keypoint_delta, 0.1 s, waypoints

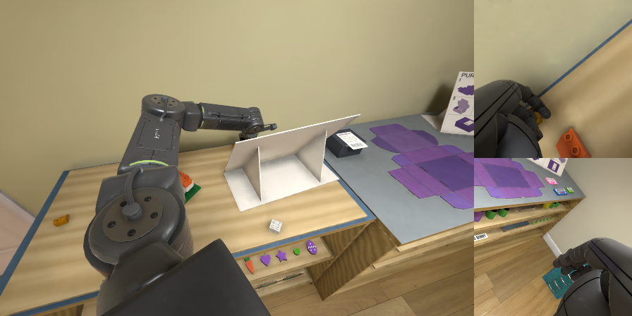R 569 234 -110, 0 100 0, 82 0 58, 81, tips 13 -10 103, 18 89 104, 3 90 105, -11 90 102, -24 88 86. L 64 511 632, 13 99 -8, 22 -11 -97, 41, tips 13 -3 99, 12 -76 99, 5 -37 62, -9 -34 55, -18 -32 50. Base. Head 55 42. Camera 571, 0 67 74, 100 0 0

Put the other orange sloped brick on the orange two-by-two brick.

R501500500500500500500501500 L500499500501500496499501505t500503503i502496503m499499510l500500500 B500500500 E499500
